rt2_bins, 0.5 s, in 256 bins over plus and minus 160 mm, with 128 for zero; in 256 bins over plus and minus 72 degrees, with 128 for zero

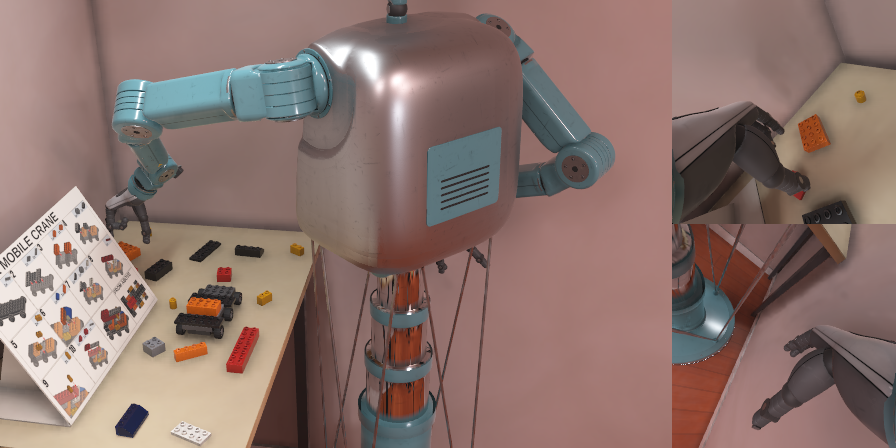R 93 -275 -12, -28 -30 -91, 87 33 -38, 96, tips 15 -12 123, 21 106 124, 4 106 125. L 550 356 77, -1 1 -100, -80 -60 0, 52, tips 15 -1 124, 15 -92 126, 6 -44 74. Base. Camera -1142 999 982, 72 -53 -45, -59 -80 -1

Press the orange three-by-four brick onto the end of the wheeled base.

0 128 128 128 128 128 128 0 128 128 128 128 128 128 128 128 128 149 136 114 128 128 105 117 128 128 128 128 128 128 128 128 128 128 128 128
